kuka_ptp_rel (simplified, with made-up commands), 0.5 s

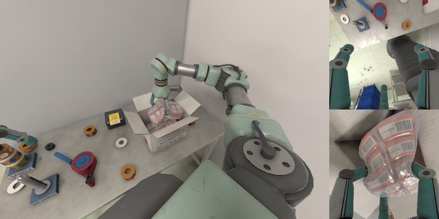R joints 78 62 -75 101 -134 117 69, 478 -380 1019, 0 0 -100, -33 95 0, 57, tips 0 -34 147, 43 25 147, -24 12 147. L joints 125 37 -95 113 -97 115 -52, 397 146 1242, 2 -1 -100, 0 -100 1, 142, tips 0 82 147, 71 -41 147, -71 -41 147. Torso joints 440. Base. Head -41 43. Camera 89 -57 1481, 54 -48 -69, -66 -75 0

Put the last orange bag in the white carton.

R: PTP_REL {A1 -8.71, A2 -1.24, A3 0.70, A4 -1.99, A5 -0.88, A6 -9.06, A7 3.83}
R: GRIP(42.5)
